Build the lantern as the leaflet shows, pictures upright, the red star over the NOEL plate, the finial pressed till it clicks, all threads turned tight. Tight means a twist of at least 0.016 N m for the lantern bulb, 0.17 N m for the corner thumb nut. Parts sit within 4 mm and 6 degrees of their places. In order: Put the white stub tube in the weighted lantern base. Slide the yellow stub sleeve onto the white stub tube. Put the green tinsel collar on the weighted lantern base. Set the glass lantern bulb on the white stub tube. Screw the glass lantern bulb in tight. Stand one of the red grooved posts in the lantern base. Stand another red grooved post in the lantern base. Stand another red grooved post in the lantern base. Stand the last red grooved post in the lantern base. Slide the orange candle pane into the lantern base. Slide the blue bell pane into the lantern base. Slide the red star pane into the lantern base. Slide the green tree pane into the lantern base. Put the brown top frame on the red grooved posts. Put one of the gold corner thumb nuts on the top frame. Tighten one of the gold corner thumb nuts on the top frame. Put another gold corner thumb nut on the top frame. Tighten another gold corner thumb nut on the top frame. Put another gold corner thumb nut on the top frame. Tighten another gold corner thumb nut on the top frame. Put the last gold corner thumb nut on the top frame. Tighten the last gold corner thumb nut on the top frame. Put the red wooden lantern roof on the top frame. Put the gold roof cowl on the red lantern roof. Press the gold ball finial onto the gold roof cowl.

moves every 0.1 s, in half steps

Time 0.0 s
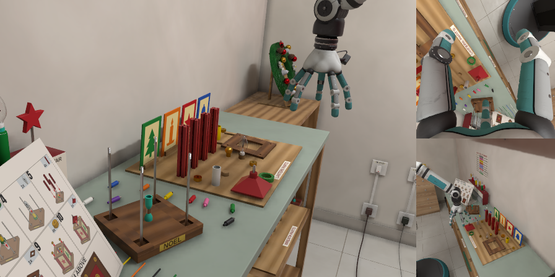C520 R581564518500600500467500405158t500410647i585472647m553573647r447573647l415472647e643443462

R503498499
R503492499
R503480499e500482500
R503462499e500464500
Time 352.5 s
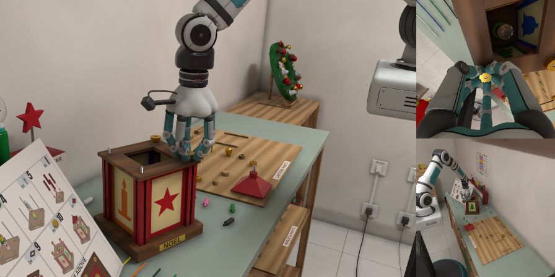C520 R497578449500600500541500591019t500483645i515491645m513512645r493516645l482498645e569446469

R502496501500536500500t500513492i484514488m481489488r505479487l522495488
Ri484516488r503478488
Ri485517488l519502489
R503496502499502502500
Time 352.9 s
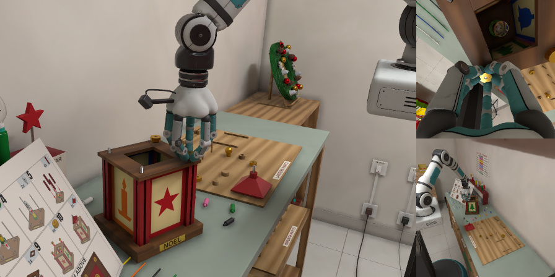C520 R497578449500600500554500584019t500483645i514491645m511513645r493516645l485492645e569446469

Ri485518488r502477487l518505489
Rt500509495i489512492m489490492r502483491l513503493
Rt500503499i497504498m496497498r501495498l504501498
Rt500499500i500499500m500501500r501500500l500499500
Ri501500500m500501500r500501500l500499500
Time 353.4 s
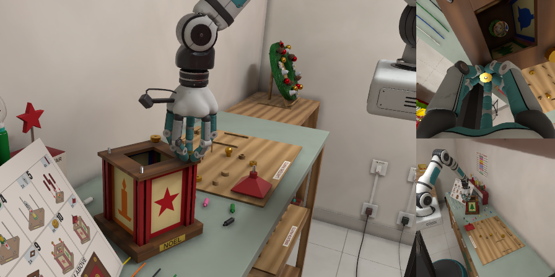C520 R497578449500600500554500584022t500482646i515489646m513514646r494518646l483492645e569446469

Rr499500500l500499500
Rt500500499i501501499m500501499l499499499
Rt500497499i503500499m501503499r497502499l497498499
Rt500494500i507501500m502505500r494504500l494499500
Rt500493501i508502501m502505501r493503501l494500501
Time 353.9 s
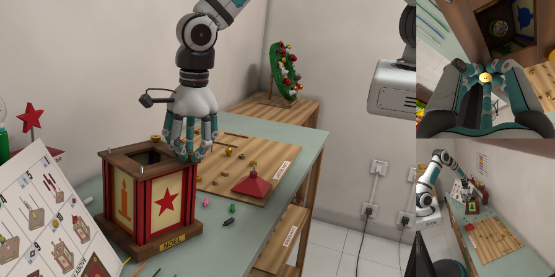C520 R497578449500600500555500584030t500477645i520490645m514518645r490520645l479491645e569446469

Rt500496501
Ri503501501m501502501l497501501
Rt500500501
hold
Rr499500500
hold
R502492501t500498500i502500500m501502500r498501500l498499501
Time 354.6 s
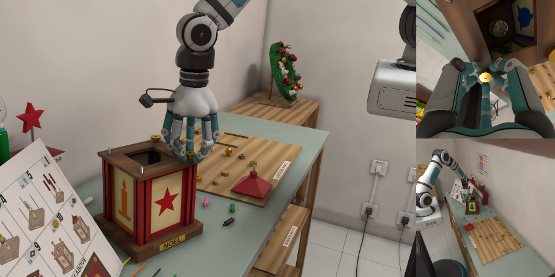C520 R497578449500600500555500584035t500474647i525491646m515520646r485521646l476492646e569446469

R503470502
R510452511500498500500m501502500
R527454544500490500500r499501500l499500500
R541476579500482500500
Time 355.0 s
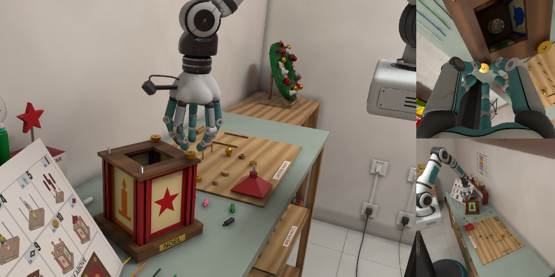C520 R499571452500600500552500585039t500472647i526491646m516522646r484522646l474491647e573440472

R549506600500478500500
R552532604500476500500
R552546604501474498500
R553548602501474498500
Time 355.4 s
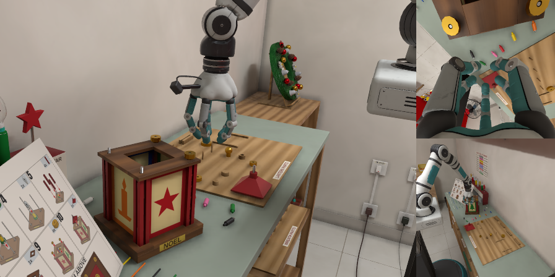C520 R509576474500600499536501593040t500472647i526491647m516523646r483523646l474491647e576437481

R554548603502476501500
R554546603502476501500
R553546605500474500500
R553546605500474500500
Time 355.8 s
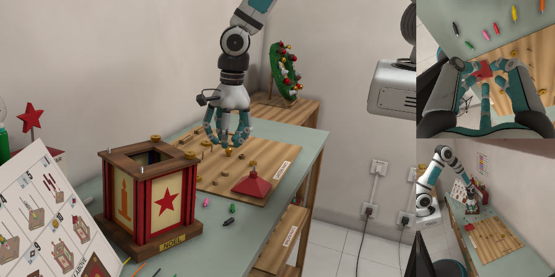C520 R521587496500600499518501598040t500472647i526491647m516523646r483523646l474491647e575438492

R553546605502476501500
R554546603502476501500
R553546602502474501500
R553546602502474501500
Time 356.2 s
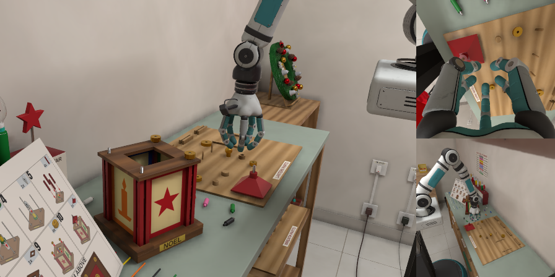C520 R532597518500600499500501600040t500472647i526491647m516523647r483523646l474491647e573442506

R553544605503476499500
R554542603501476498500
R550542598500476500500
R545542588502478501500
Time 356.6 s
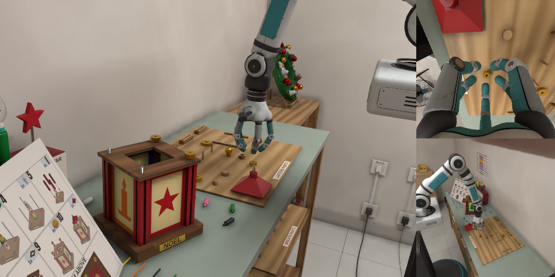C520 R543607539500600499482501598040t500472647i526491647m516523647r483523646l474491647e574448522

R530542558502486501500
R514538527
R503524507503498499500
hold
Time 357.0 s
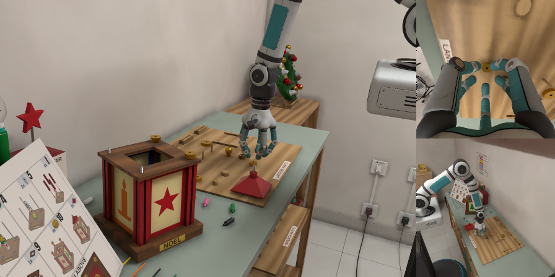C520 R547615547500600499475500597040t500472647i526491647m516523647r483523647l474491647e573455530

hold
hold
hold
hold
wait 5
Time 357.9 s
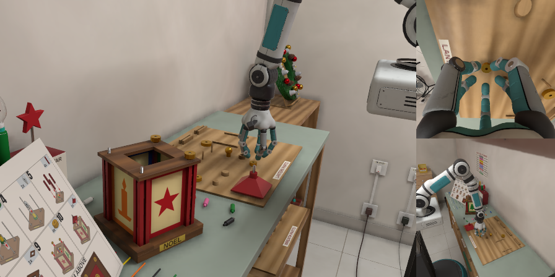C520 R547615547500600500475500597040t500472647i526491647m516523647r483523647l474491647e573455529

R500516500
R500532500
R502538501
R502532501
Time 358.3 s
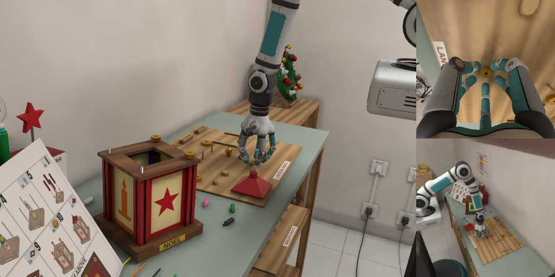C520 R547619547500600500475500597040t500472647i526491647m516523647r483523647l474491647e570460531

R502518501
hold
R503500499
hold
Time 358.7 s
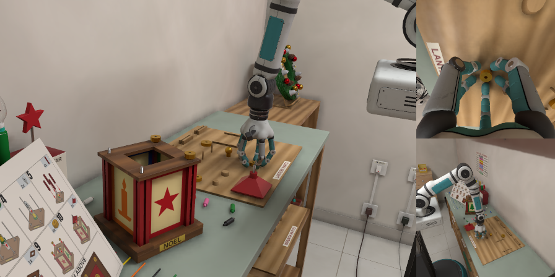C520 R547623547500600500475500597040t500472647i526491647m516523647r483523647l474491647e569462532

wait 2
Rt500504500i497501500m498497500r502497500l504501500
Rt500507500i494502500m496495500r504495500l507502500
Rt500510500i491503500m494492500r506492500l510503500
Rt500505500i495502500m497496500r503496500l505502500
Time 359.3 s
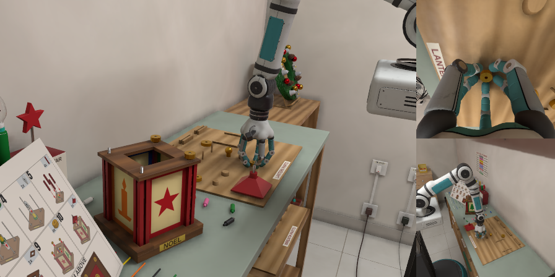C520 R547623547500600500475500597029t500479647i522493647m513518647r486519647l479493647e569462532

Rt500505500i495502500m497496500r503496500l505502500
Rt500503499i496501498m497496498r503496498l505502498
Rt500508496i489503494m493490494r507491494l511504494
R502494501t500510494i486505491m491487491r509488492l514505491
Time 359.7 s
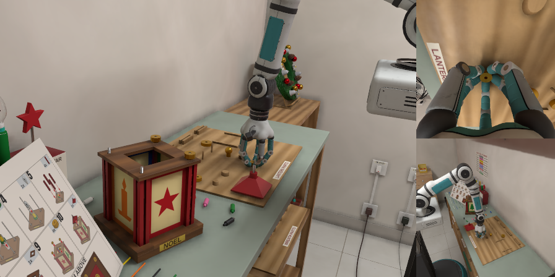C520 R547623547500600500475500597020t500483646i517494646m511515646r489515646l484495646e569462532

R501472498t500509495i488504493m492489493r507490493l512504493
R497446493500492500500
R475430471500462500500t500509495i488505493m492488492r508489492l513504492
R452426448500430500500m492487492r508488493l513505492
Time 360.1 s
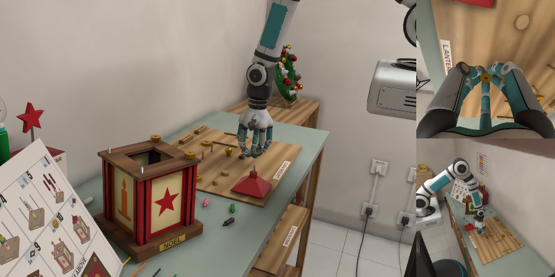C520 R543612543500600500457500590020t500483646i517494645m510515646r490515645l484494646e572454527

R434436427498408499500t500510494i486505492m491486491r509487492l514505491
R425446419498396499500t500512493i484506490m490484489r510486490l516506490
R421448417500392500500t500513492i482507489m489483487r511484488l518507488
R424446417499390502500t500514492i481507488m488482487r511483488l519507488
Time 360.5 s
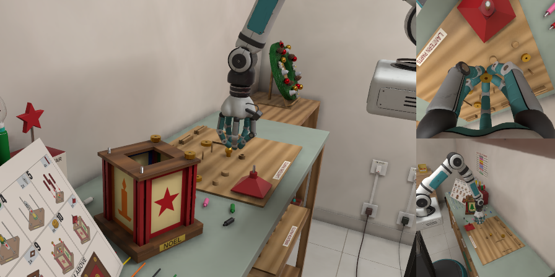C520 R528601529500600500411500545019t500484646i517494645m510515646r490515645l484495645e570447512

R424444417497390501500
R423444418498392499500
R423442418499392502500
R423442418499390502500
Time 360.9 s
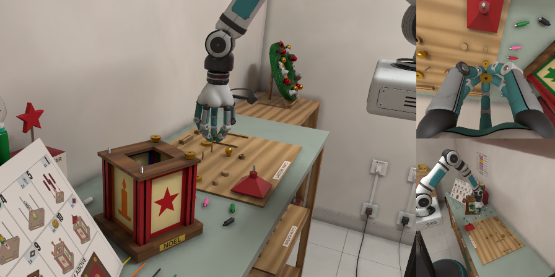C520 R511589511500600500406500466019t500484646i517494645m510515646r490514645l484494645e570444500

R423444418499390502500
R423444418500390500500
R426444418500390500500
R426446418498390499500
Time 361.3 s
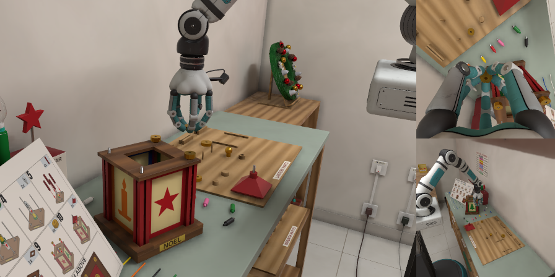C520 R492576491500600500470501404019t500484646i517494645m510515646r490514645l484494645e568444490

R425450419497392501500
R423456418499392502500
R423466418499390502500
R424474417499390502500i482508488m489482487l518508488
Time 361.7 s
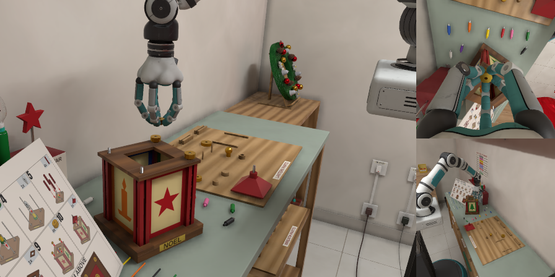C520 R477569475500600500540500408019t500484646i517494645m510515646r490514645l484494645e563451482

R423478418499390502500
R425480419499392502500
R431480425499400502500
R438480432499408502500
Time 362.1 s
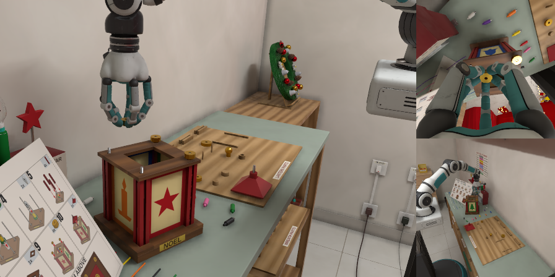C520 R458564456501600500596499471019t500484646i517494645m510515646r490514645l484495645e554465474

R454494449499430502500
R474518470499456502500
R488524488499480502500
R499510497499494502500t500513492i483508489m490482488r510484489l517508489
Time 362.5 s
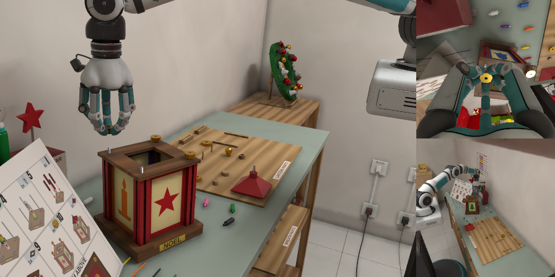C520 R453567450501600500600499500019t500484646i517494645m510515646r490514645l484495645e550478471

Rt500509495i488506493m493486492r507488493l512507493
hold
hold
hold
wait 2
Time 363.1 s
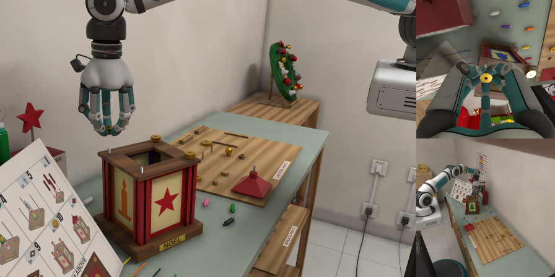C520 R453567450500600500600500500020t500484646i517494645m511515646r489515646l484495646e550478470

hold
hold
hold
R503496502
hold
Ri489507493l513506492
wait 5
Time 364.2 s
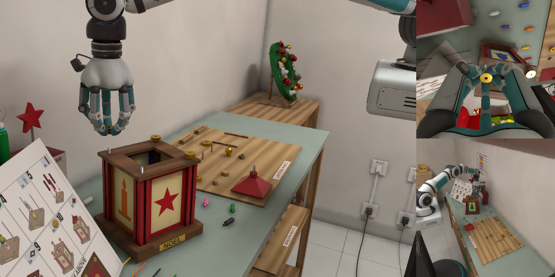C520 R453567451500600500600500500020t500484646i517495645m511515646r489515646l484495646e550478471

R504516500
R504534500
R504536500
R503524499
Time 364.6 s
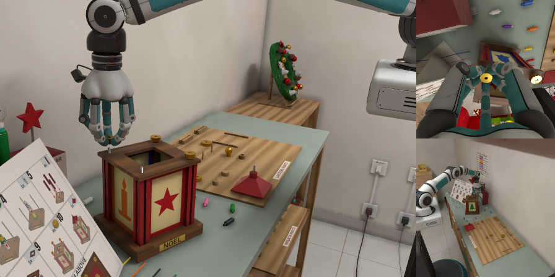C520 R453574450500600500600500500020t500484646i517495645m511515646r489515646l484495646e549481470

R504512500
R503504502
R503504502
R503508502
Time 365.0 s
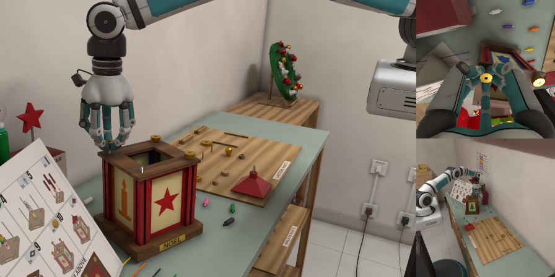C520 R453576450500600500600500500020t500484646i517495645m511515646r489515646l484495646e549482470

hold
hold
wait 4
Ri489506494m492485491r508488492l512506493
hold
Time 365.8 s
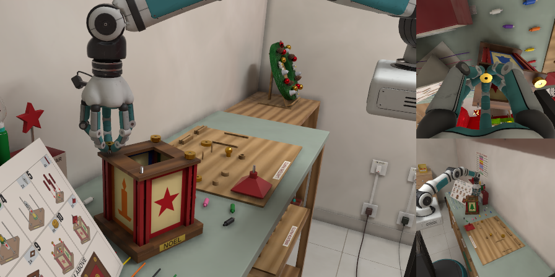C520 R453576450500600500600500500020t500484646i517495645m511515646r489515646l484495646e549482470

hold
R503502502501500498500
R502506501500508496500
R502506501500544496500t500510495i487506493m491485490r508487491l513506492
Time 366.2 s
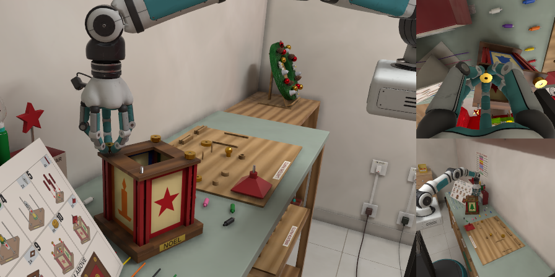C520 R453577450502600500600498497020t500483646i517495646m511515646r490515646l484495646e548485470

R503500502501584498500t500509495i488506494m492486491r508488492l512506493
R503498502500604500500t500510495i487506493m491485490r508486491l513506492
R502498504499608502500t500512493i484508490m489483487r510484489l516507490
R502498504500608500500t500514492i482508488m487481485r511482487l518507488
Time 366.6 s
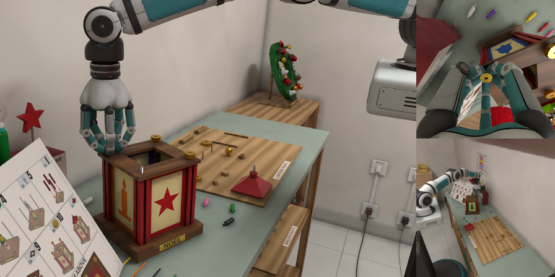C520 R452578450502600499575498434019t500484646i517494646m511515646r490515645l484495646e548486471

R502498504500608500500
R502498504500608500500i483508489m488481486
R503498502499608502500l518507489
R503498502499608502500
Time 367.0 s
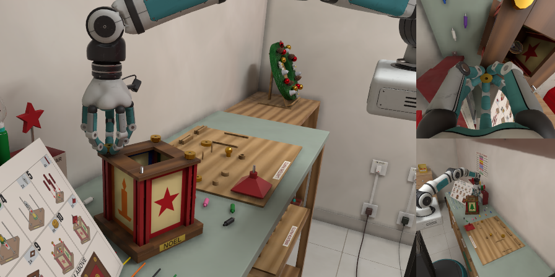C520 R453578451500600498505498400019t500484645i517494645m511515646r490515645l484495645e548484471

R502498504500606500500
R502498504500604500500
R502498504500602500500
R502498504499602502500
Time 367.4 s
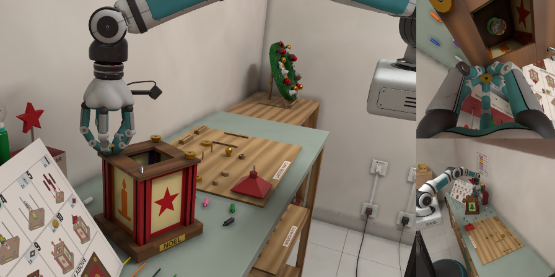C520 R453578451499600498434498425019t500484645i517494645m511515646r490515645l485495645e549482471

R502498504499604502500
R503498502500604500500i483510489r510482488l517507489
R503498502500604500500
R502498504500604500500
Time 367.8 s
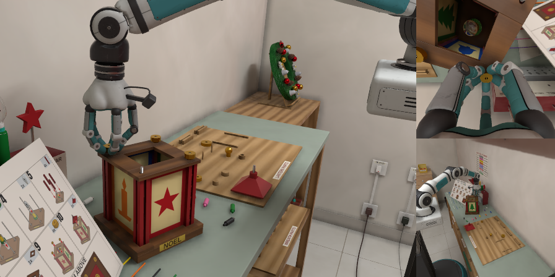C520 R453578451498600500400498491019t500484645i517494645m511515646r490515645l485495645e549481470

R502498504499602502500
R502498504499602502500
R502498504500604500500
R502498504500604500500
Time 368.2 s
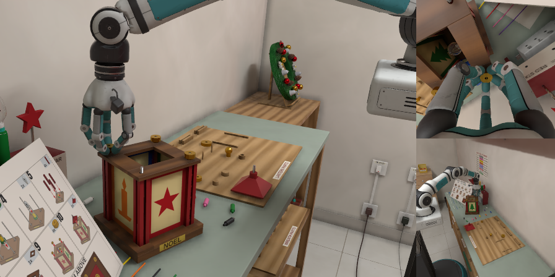C520 R453578450498600501422498563019t500484645i517494646m511515646r490514645l485495645e549481470

R502498504500604500500
R502498504500602500500
R502498504502604501500
R502498504502606501500
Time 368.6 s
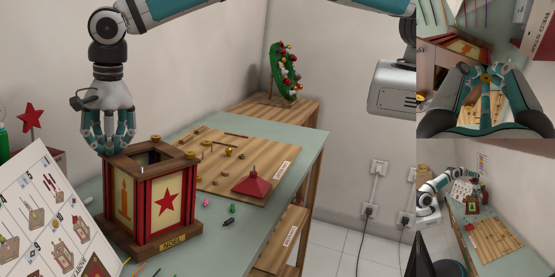C520 R453578450499600502487498599019t500483646i517494645m511514645r490514645l484495645e549483470

R502498504500608500500
R502498504500608500500
R502498504500608500500
R502498504500608500500
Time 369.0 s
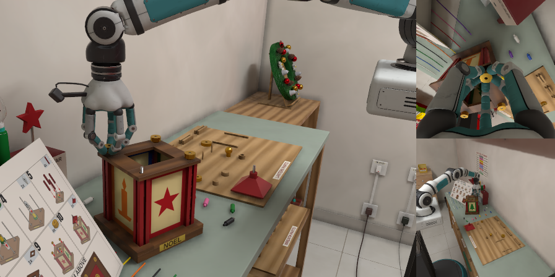C520 R453578450501600501562498578019t500484646i517495645m511515645r490514645l484495645e548485470

R502498504501604498500
R502498504501568498500
R503498502500526500500
R505498503
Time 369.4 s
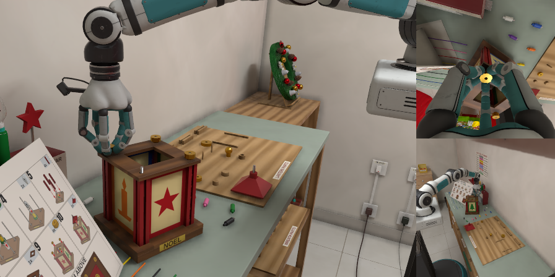C520 R453578450502600501592498538019t500484645i517495645m510515645r489514645l484495645e548487470

hold
hold
Rt501511494i486508492m490485490r508486491l514506492
Rt500504498i495503497m496494497r503494497l506502497
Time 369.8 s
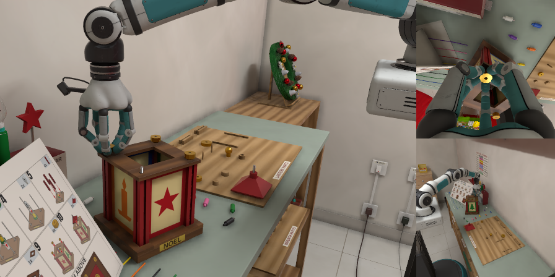C520 R453578450502600501592498538019t500484646i517495645m510515645r489514645l484494646e548486470

Rt500499500i501500500m501500500r500501500l499500500
R503496502500496500500m501500500
R503494502500492500500t500499500i501500500m501500500r500501500
R503494502500482500500m501500499l500500499
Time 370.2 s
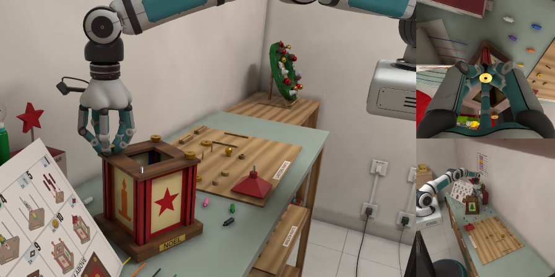C520 R453577450502600501591498542023t500481646i519494646m511516646r488516646l482493646e548486470

R504494500500448500500t500498499i502499499m502502499r499502499l498500499
R504494500498414499500t500494499i505498500m504505499r497505499l495499499
R504496500498398499500t500492500m504505501r496505500l493499500
R505498503497396501500t500495501i504499501m502503501r497504501l495499501
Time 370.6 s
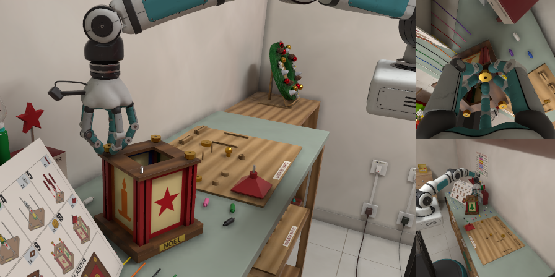C520 R453577450502600501549498587035t500475646i523493646m515521646r485520645l477492645e548486470

R504496500497396501500i503499501m501501501r499501501
R503494502497394501500
R503496502498394499500
R503498502498396499500
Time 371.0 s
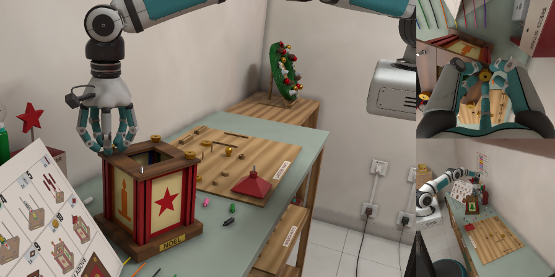C520 R453577450502600501474500596036t500474646i525492646m515521646r485521646l475492646e548485470

R504498500498396499500
R504496500497394501500
R503496502497394501500
R503496502498396499500
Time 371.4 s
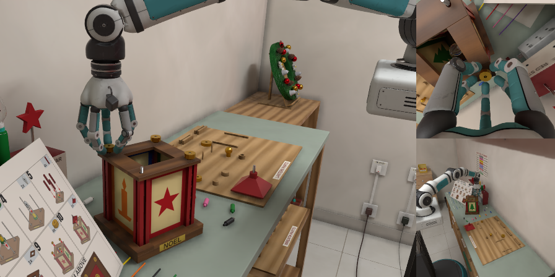C520 R453577450501600500414501550036t500474646i525492646m515521646r485521646l475492646e548484470

R503498502500396500500
R504498500499394502500
R504496500497394501500
R503494502498396499500
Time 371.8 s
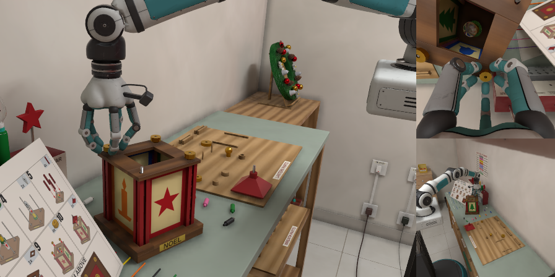C520 R453577450501600500403501475036t500474646i525492646m515521646r485521646l475492646e548484470

R503496502500396500500
R503498502500394500500
R504496500500394500500
R504496500499396502500
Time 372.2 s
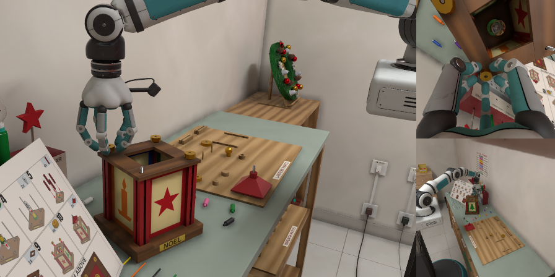C520 R453577450501600500449501414036t500474646i525492646m515521646r485521646l475492646e548484470

R504496500497396501500
R503496502500396500500
R503498502500394500500
R503498502500394500500
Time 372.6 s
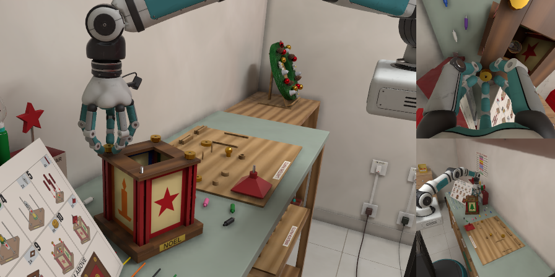C520 R453577450501600500524500403036t500474646i525492646m515521646r485521646l475492646e548484470

R503498502499396502500
R503500502499396502500
R504500500499394502500
R504500500500394500500
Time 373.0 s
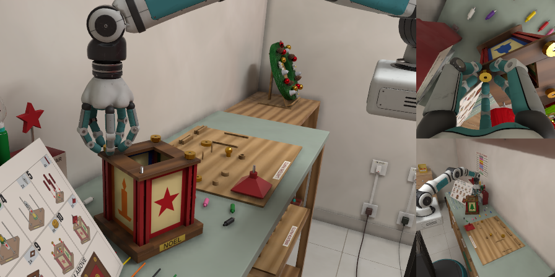C520 R453577450500600500585500448036t500474646i525492646m515521646r485521646l475492646e549483470

R503498502500396500500
R503498502500406500500
R503496502499442502500
hold
